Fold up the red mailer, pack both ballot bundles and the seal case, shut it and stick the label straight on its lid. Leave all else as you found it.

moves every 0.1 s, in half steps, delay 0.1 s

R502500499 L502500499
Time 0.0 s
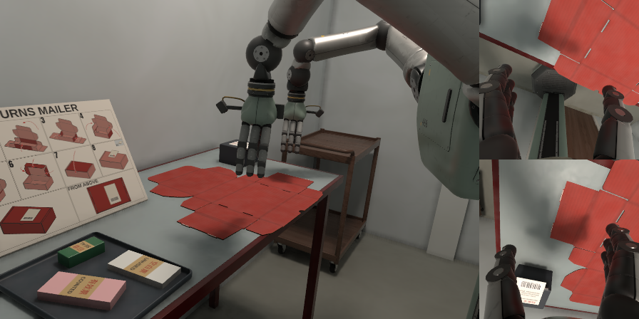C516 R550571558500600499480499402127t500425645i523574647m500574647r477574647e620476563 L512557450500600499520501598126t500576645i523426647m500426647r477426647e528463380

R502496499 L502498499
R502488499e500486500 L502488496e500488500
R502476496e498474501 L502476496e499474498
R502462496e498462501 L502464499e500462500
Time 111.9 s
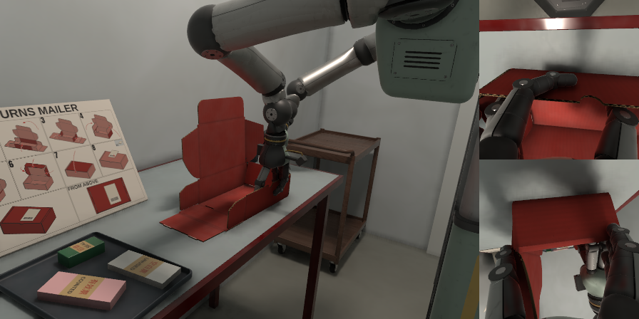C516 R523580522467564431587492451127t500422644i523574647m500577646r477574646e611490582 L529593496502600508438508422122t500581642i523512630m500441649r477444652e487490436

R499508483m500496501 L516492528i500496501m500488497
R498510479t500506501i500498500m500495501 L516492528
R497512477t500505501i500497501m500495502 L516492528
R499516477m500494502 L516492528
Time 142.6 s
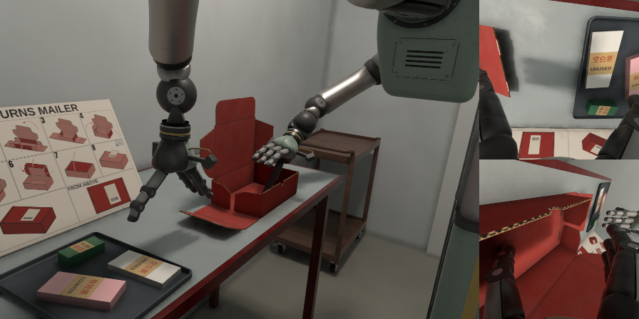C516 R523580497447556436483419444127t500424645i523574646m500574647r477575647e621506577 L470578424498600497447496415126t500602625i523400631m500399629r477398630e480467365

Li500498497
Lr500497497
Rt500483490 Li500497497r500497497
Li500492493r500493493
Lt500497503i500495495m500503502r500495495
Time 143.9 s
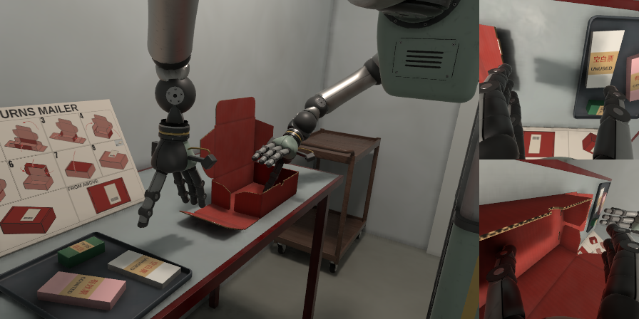C516 R523580497447556436483419444127t500425645i523574646m500574647r477575647e621505577 L470578424498600497447497415126t500577644i523426647m500426646r477426648e481467365

L507496510507500495500r500496497
L514490522516500491500r500496497
L521486533524500485500r500496497
L526482539529500481500r500496497
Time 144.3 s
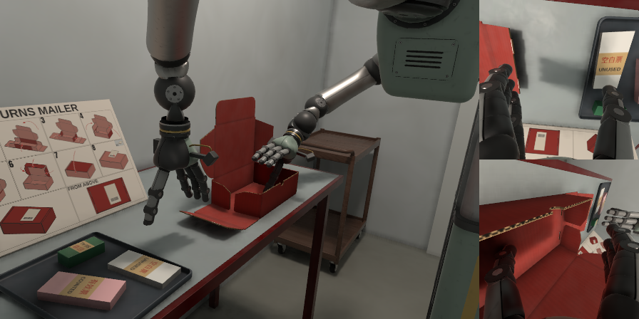C516 R523581498447556436483419443127t500426645i523574646m500574647r477575647e621505577 L472576428503600505447506415126t500576645i523426647m500426647r477427649e481467363

L527480543533500479500r500496497
Rt500485492 L528480545533500481500r500496497
L528482545533500479500r500495497
Rt500485493 L527482543533500479500r500496497
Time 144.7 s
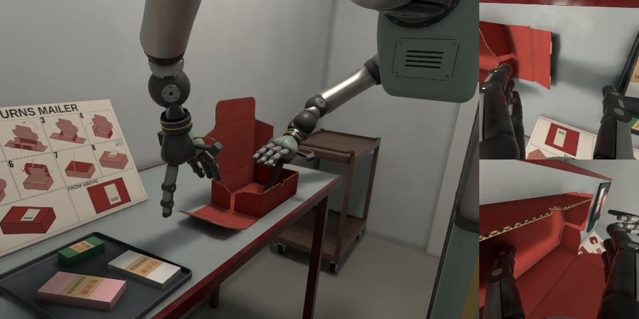C516 R523581498447556436483419443127t500425645i523574646m500574647r477575647e621505577 L478572437517595528450533420126t500576645i523426647m500426647r477428649e485469355

Rt500486493 L524486540533500479500r500495497
Rt500486493 L521490533533500479500r500495497
L514498522533500479500
L507506512533500481500
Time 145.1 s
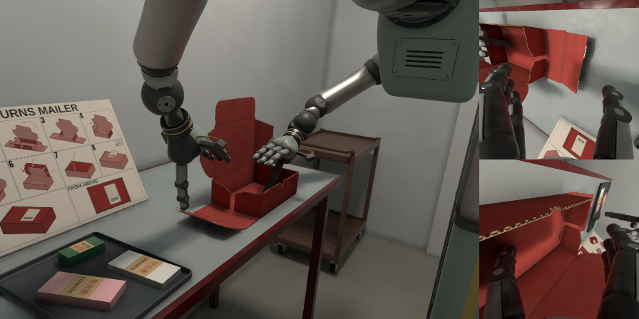C516 R523581498447556436483419443127t500426646i523574646m500574647r477575647e621505577 L484568446531581549457558431126t500576645i523426647m500426647r477429650e488472350

L502512504531500482500
L500516500533500479500
L501524502533500479500e500526504
L501536502531500482500
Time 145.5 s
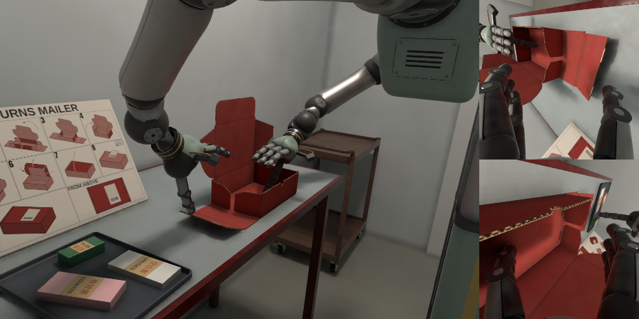C516 R523581498447556436483419443127t500426646i523574646m500574647r477575647e621505577 L484570447542562566467578447126t500576645i523426647m500426647r477429650e490477348

L502552504521500489500
L505562507508498494500
L512544517
L519520529
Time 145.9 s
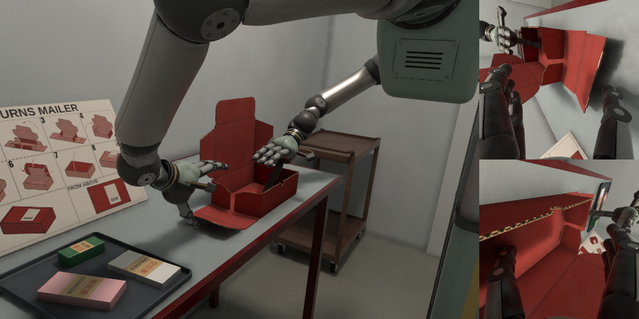C516 R523581498447556437483420443127t500426646i523574646m500574647r477575647e621506577 L485580449546550574474587458126t500576645i523426647m500426647r477429650e489485352

L524506542
L529504546
L529500548
L529494546
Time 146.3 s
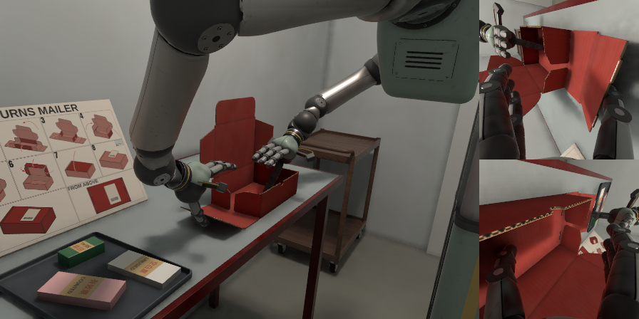C516 R523581498447556436483419443127t500426646i523574646m500574647r477575647e621506577 L491581457546550574474587457126t500576645i523426647m500426647r477429650e487488356

L527480543e491496515
L524470542
L523464538t500499500
L525462539t500496501
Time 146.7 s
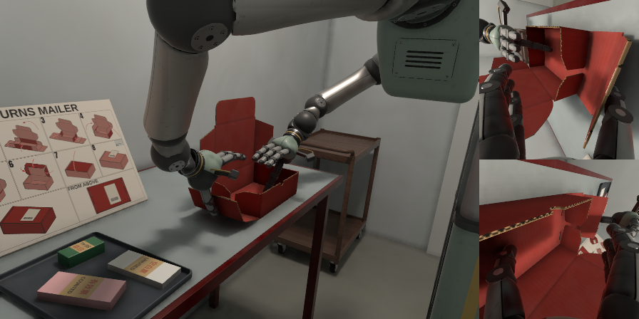C516 R523581498447556437483420443127t500426645i523574646m500574647r477575647e621505577 L496576466545551573473586457126t500580643i523426647m500426647r477429650e486488358

L525462539t500493503
L527460543t500490505
L528466545t500490505
L527474543t500491504
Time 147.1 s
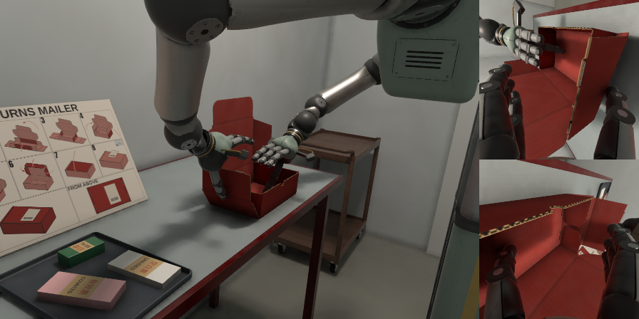C516 R523581498447556437483420443127t500426645i523574646m500574647r477575647e621505577 L501567474545551573473586456126t500578644i523426647m500426647r477429650e485486359

L524482540
L519490529
L498498496
L476504460e509486475
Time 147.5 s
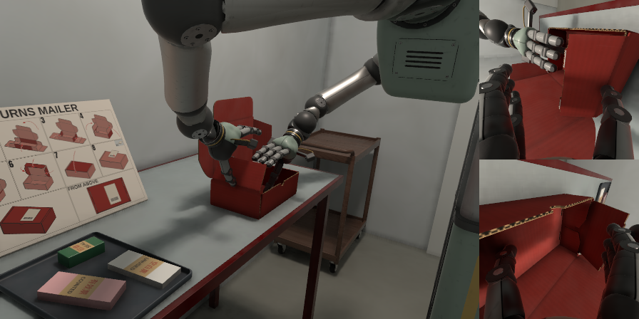C516 R523581498447556436483419443127t500426645i523574646m500574647r477575647e621506577 L505564481545551573473586457126t500573646i523426647m500426647r477429650e483486363

L457502429t500499501e515476459
L449492417
L453482416498496494500t500502499
L463476424493492488500t500503499
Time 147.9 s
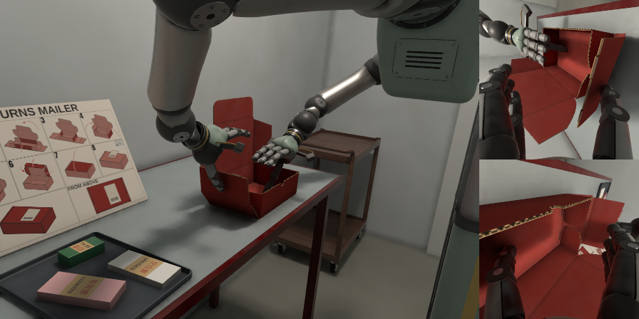C516 R523581498447556436483419443127t500426645i523574646m500574647r477575647e621506577 L496562466545550574474587457126t500572647i523426647m500426647r477429650e487482354

L481488441486486482500t500503498
L495504459482482477500
L507514471481480476500
L509518476481478476500
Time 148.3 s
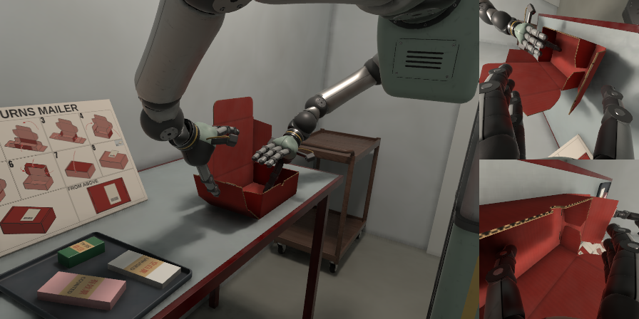C516 R523581498447556436483419443127t500426645i523574646m500574647r477575647e621506577 L493560454544552573492584446126t500574645i523426647m500426647r477429650e493478345

L512520477481478476500t500501500
L513522479481480476500
L511522480481480476500
L511522480481478476500
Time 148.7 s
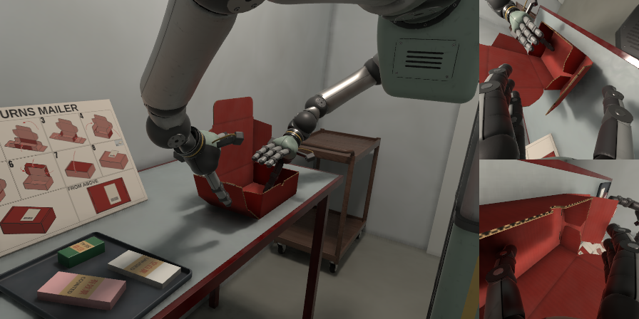C516 R523581498447556436483419443127t500426645i523574646m500574647r477575647e621506577 L496564449542555573516574435126t500576645i523426647m500426647r477429650e496479341

L513520479481478476500
L513520479483478475500
L511522480483478475500
L511520480481478476500
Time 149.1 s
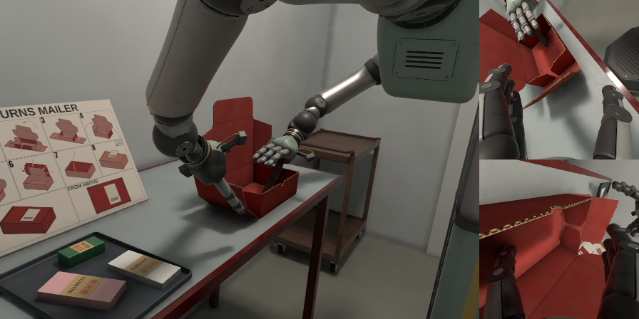C516 R523581498447556436483419443127t500426645i523574646m500574647r477575647e621506577 L498569444540557572541559430126t500576645i523426647m500426647r477429650e498479339

Rt500486493 L513520479481480476500
L513520479481480476500
L511522480481478476500
L511520480481478476500
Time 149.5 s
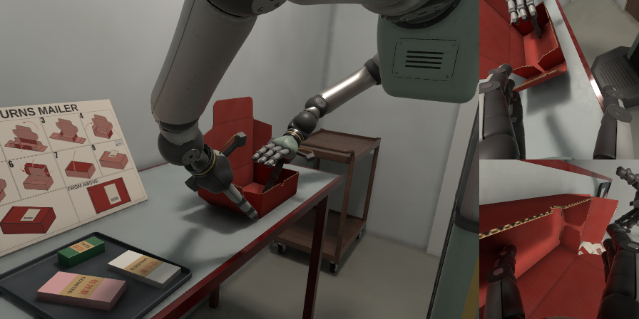C516 R523581498447556436483419443127t500426645i523574646m500574647r477575647e621506577 L501572440539560569561539431126t500576645i523426647m500426647r477429650e500479337

L513520479481480476500
L511520480481480476500
L511522480481478476500
L511522480482478477500e503496497
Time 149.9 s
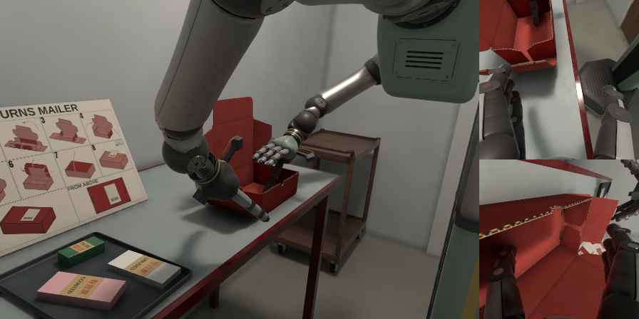C516 R523581498447556436483419443127t500426645i523574646m500574647r477575647e621506577 L503577435540563567577517438126t500576645i523426647m500426647r477429650e501480336

L510516483485484480500e498496501
L506512489490488487500
L502508495495494493500
hold
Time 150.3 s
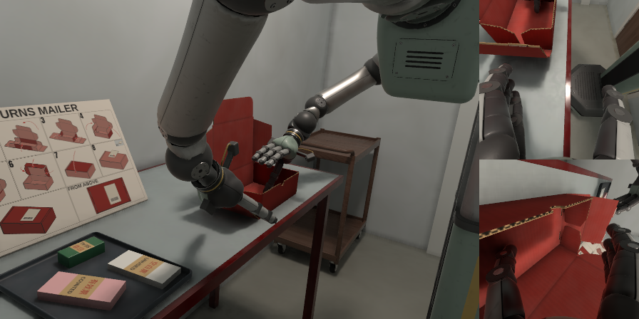C516 R523581498447556436483419443127t500426645i523574646m500574647r477575647e621506577 L505579432540564565585501447126t500576645i523426647m500426647r477429650e501479335

hold
L501502502500500500500
L503504503
L510516509
L516528517
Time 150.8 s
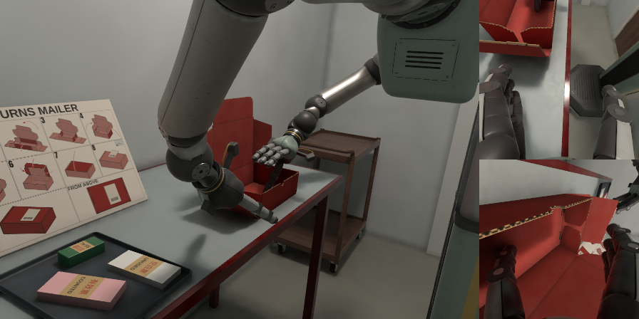C516 R523581498447556436483419443127t500426645i523574646m500574647r477575647e621506577 L506580432540564565585500447126t500576645i523426647m500426647r477429650e501479335

L524536525
L529536531
L534526538
Rt500485493 L538516543
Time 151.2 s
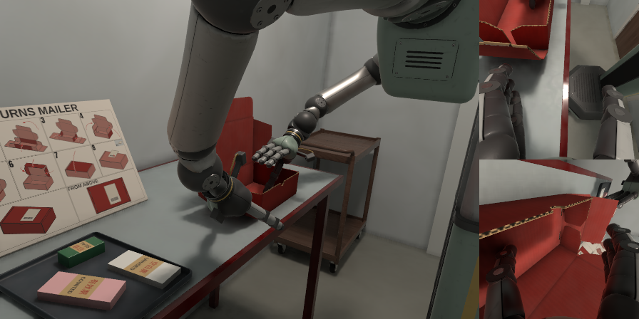C516 R523581498447556436483419443127t500426645i523574646m500574647r477575647e621506577 L511586437541564565585500447126t500576645i523426647m500426647r477429650e498484339

L539506544
L539498546
L538488543
Rt500485492 L537480541
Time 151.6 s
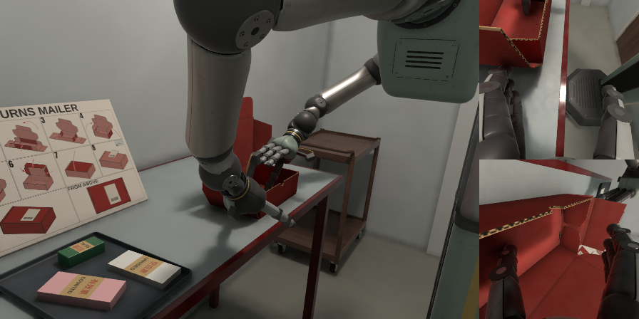C516 R523580498447556436483419443127t500426646i523574646m500574647r477575647e621506577 L519587446540564565585500447126t500576645i523426647m500426647r477429650e495488344

Rt500484491 L534474544e485504522
L528474545e482502525
Rt500484491 L509478546498500501500
L490486548
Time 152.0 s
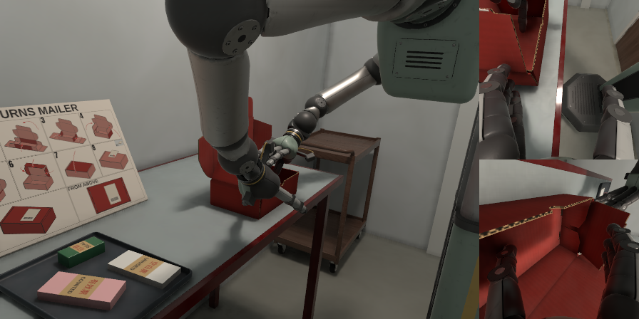C516 R523581498447556436483419443127t500426646i523574646m500574647r477575647e621506577 L526582455540564565585500447126t500576645i523425646m500426647r477429650e492489348

Rt500483491 L471494543496502502500
L457500538491502504500i500501500
L459506535481502511500
L468510531471502514500m500499500
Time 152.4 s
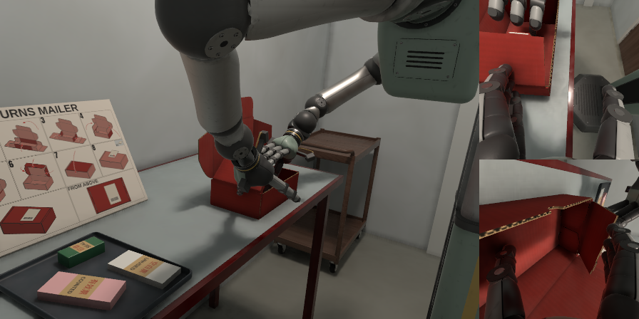C516 R523580497447556436483419443127t500424645i523574646m500574647r477575647e621506577 L521579463538567563586501448126t500576645i523427647m500427647r477429650e489489354

L477512523466502517500i500499500e461486576
L481514521466502517500i500498500e460482585
L484516518470504515500e467488581
L487516514474504511500
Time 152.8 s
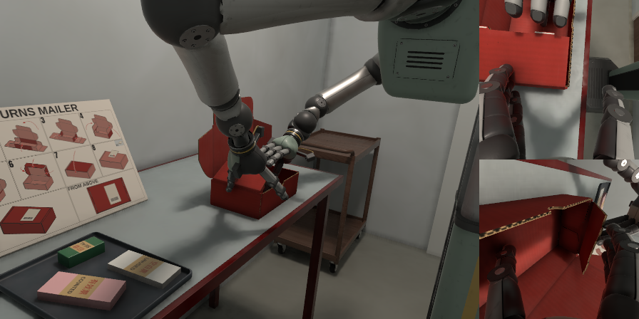C516 R523580497447556436483419443127t500424645i523574646m500574647r477575647e621506577 L515580467527583548586502449126t500576645i523427647m500425646r477429650e482486367

L491516508482502503500i500498499
hold
hold
R503530497498502494500 Lm500501501
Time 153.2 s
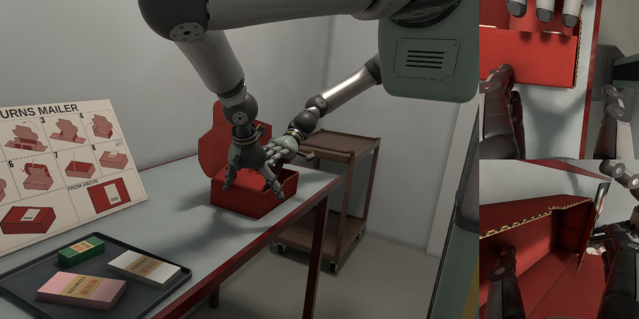C516 R523580497447556436483419443127t500425645i523574646m500574647r477575647e621506577 L514580468520589540586504449126t500576645i523427647m500425646r477429650e479485374

R499532494505502491500
R497534488510502487500
R495536489513504486500t500483490 L497514503497504493500
R495538489515504485500 L500514500507504486500
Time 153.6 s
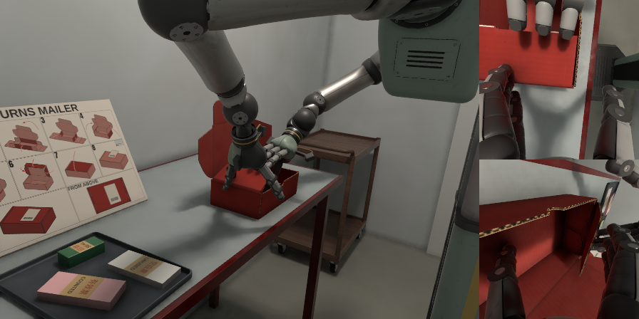C516 R522581496449563442479425438127t500425645i523574646m500574647r477575647e617506576 L514580468520589540586504448126t500576645i523426647m500425646r477429650e479485374

R495538489515504485500 L505512496517504480500
R496538491513504486500 L506508493523504477500m500502501
R497538493514506487500i500499501 L508506494525504476500m500504502
R500538496515506489500i500497502 L510502493527504477500i500501501
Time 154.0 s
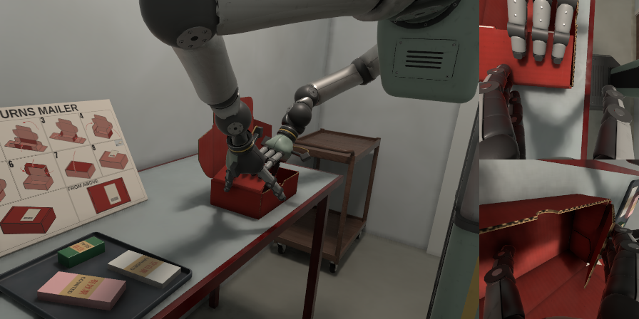C516 R520584493455576454469438428127t500423644i523576645m500574647r477575647e607506575 L514580467529581551585502448126t500576645i523424646m500423645r477429650e483487365

R502536499513504490500 L511502491528502479500m500507503
R506532504506502493500t500486493i500494503 L510502489530502478500m500508503
Rt500487493i500492503 L508504488532502478500i500501500m500508503
R510528509t500488493i500490504m500498501 L507506486530502478500m500507502
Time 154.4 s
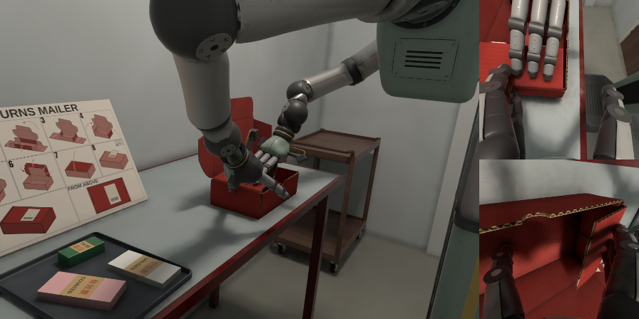C516 R518586491459584464463448423127t500421644i523580644m500576646r477575647e598507572 L517579466540564566585501447126t500576645i523425647m500424646r477429650e488490356

Rt500489494i500489504 L507506486531500480500e514518487
Rt500490494i500489504m500497501 L507506486533500479500
Rt500491495i500488505 L505504487531500480500m500498500
Rt500492495i500488504m500498501 L505504491519500488500m500496499
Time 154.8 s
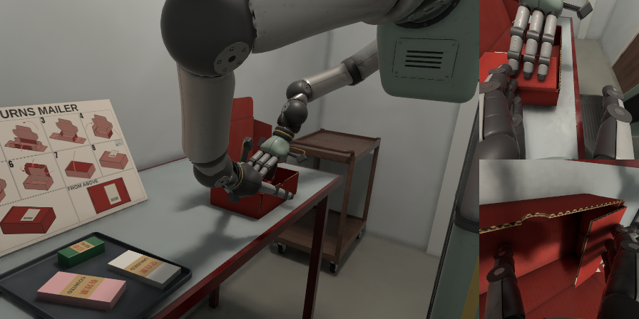C516 R518586491459584464463449422127t500421644i523578645m500574646r477575647e598507572 L518579463548540578585500447126t500576645i523426647m500431648r477429650e491494353

Rt500492495i500488504
Rt500493495i500488504m500499501 Lm500498499
Rt500493496i500488504
Rt500494497
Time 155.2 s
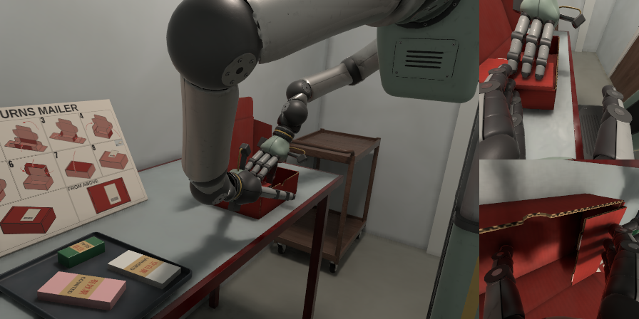C516 R518586492459584464463449422127t500421643i523576645m500573647r477575647e598507572 L519579462550531581585500447126t500576645i523426647m500427647r477429650e493497352

Ri500487505m500500501
Rt500495498i500487505m500501500
Rt500495498 Lm500499498r500499498
Rt500496498i500486505m500500499 Lm500506502r500499498
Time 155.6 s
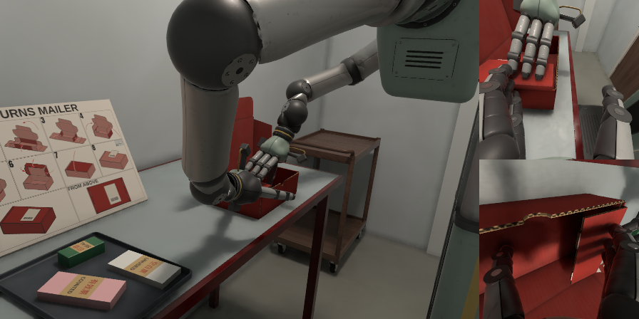C516 R518586492459584465463449422127t500422643i523576646m500574647r477575647e598507572 L519579462550531581585500447126t500575645i523426647m500426647r477429650e493497352

Lm500507502r500498498
Rt500496498i500485505 Lm500509502r500496497
Rt500497498 Lm500506501r500495497
Lm500505501r500495497
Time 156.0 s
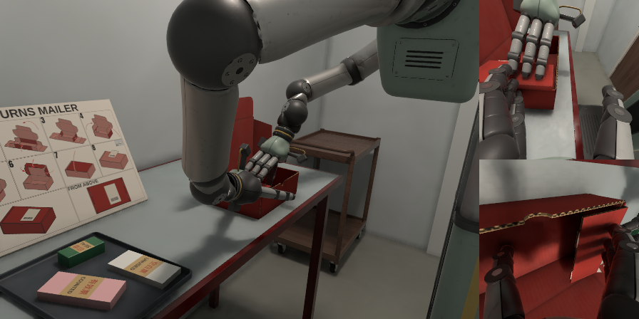C516 R518586492459584465463450422127t500422644i523576646m500574647r477575647e598507572 L519579462550531581585500447125t500575645i523426647m500433648r477433651e493497352

Rt500497499 Lm500505501r500495497
Rt500498499i500484505 Lm500505500r500495497
Lm500504500r500495497
Rt500498499 Lm500504500r500495497
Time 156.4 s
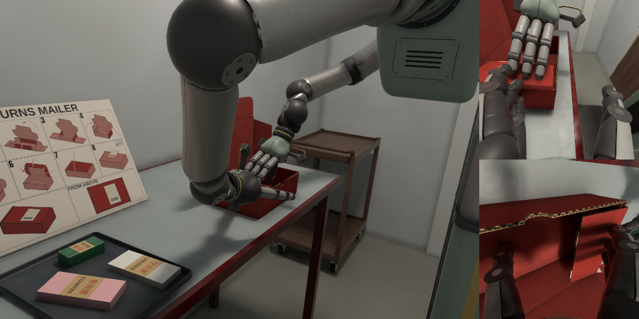C516 R519586492459584465463450422127t500423644i523576646m500574647r477575647e598507572 L519579462550531581585500447118t500575645i523426647m500440649r477433651e493497352

Rt500498500i500484505 Lm500504500r500495497
Ri500484505 Lm500504500r500495497
Rt500499500i500484505 Lm500504500r500495497
Lm500504500r500495497
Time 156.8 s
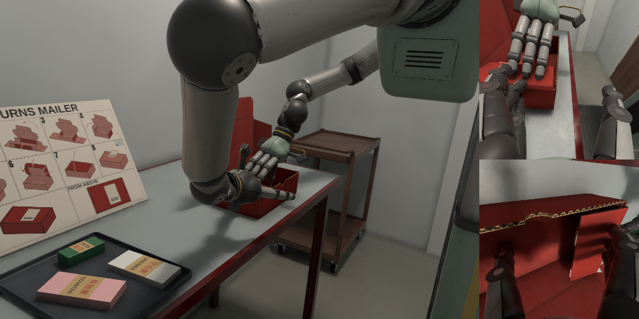C516 R519586492460585465463450422127t500423645i523574646m500574647r477575647e598507572 L519579462550531581585500447113t500575645i523426647m500444649r477433651e493497352

Lm500504499r500495497
Rt500499499 Lm500503499r500495497
Lm500503499r500495497
Lm500504499r500495497
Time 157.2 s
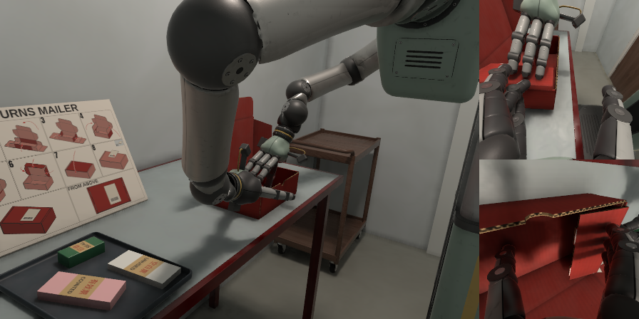C516 R519586492460585465463450422127t500424645i523573647m500574647r477575647e598507572 L519579462550531581585500447108t500575645i523426647m500449648r477433651e493497352

Lm500504499r500495497
Lm500504499r500495497
Rt500499500i500487504 Lr500495496
hold
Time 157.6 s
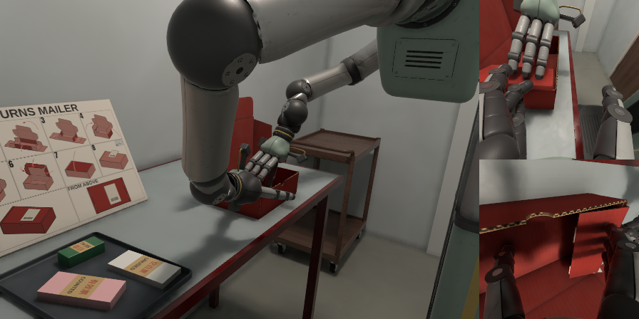C516 R519586492460585466463450422127t500424645i523572647m500574647r477575647e598507572 L519579462550531581585500447104t500575645i523426647m500454647r477433651e493497352

Ri500488504 Lr500496497
R509522505500502496500i500489503
R512518508508504488500t500499499
R516512511514504483500i500490503e459488491
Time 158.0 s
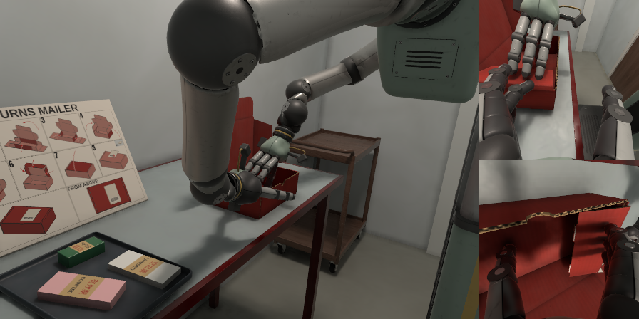C516 R519587493461586467462452421127t500426646i523572648m500574647r477575647e596507572 L519579462550531581585500447102t500575645i523426647m500455647r477429648e493497352

R516506511520506481500t500496498e444482485
R509502505523506482500t500498499i500494502
R506508499527506482500t500500501i500497501
R502516495530506483500t500501500i500500501
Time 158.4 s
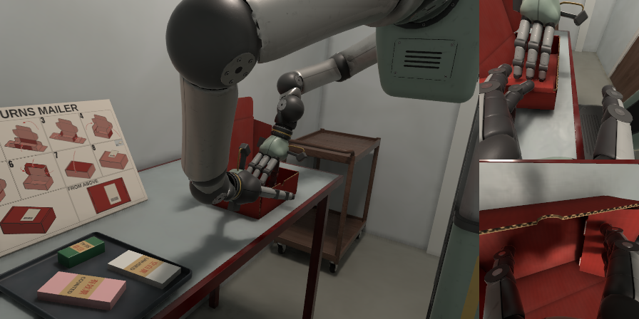C516 R521588495472594480453468417127t500423644i523566649m500574646r477575647e585504568 L519579463550531581585500447102t500575645i523426647m500455647r477428648e493497352

R494518487528504484500i500502499e402486433 L503502501
R489516479524504485500t500501500i500507498e404476433 L503502503
R487512475519504489500i500508497e419472437 L503502503
R489508481e446476456 L503502503
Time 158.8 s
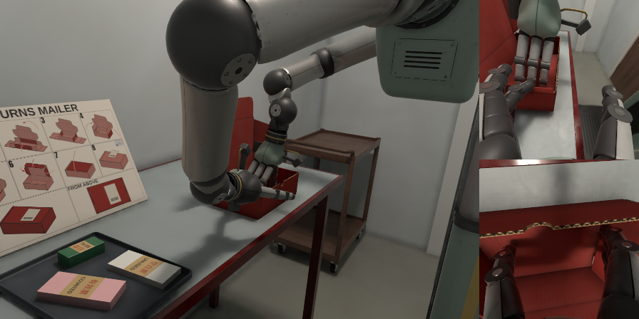C516 R521591492483598498448489415127t500425645i523567649m500573647r477574647e567502556 L519579463550531581585500447102t500575645i523426647m500455647r477427648e493497352

R492504486e467478475 L506502504
R494502487i500504498m500504499r500504498e477482482 L508502508
R494500487e482488484 L508502508
R495500489i500506498m500506498r500506497e488494488 L508502508502504499500
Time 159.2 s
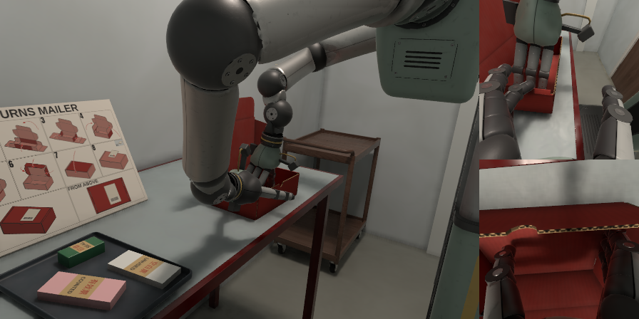C516 R519592490485599503447495415127t500424645i523570648m500570648r477570648e559497550 L519579463549532581586500448102t500575645i523426647m500455647r477424646e493497352

Ri500507497m500508497r500508497e492496491 L508502508
Ri500508497r500509496
R499500494500498500500i500508496m500510496r500510496
Ri500509496m500510496r500510496
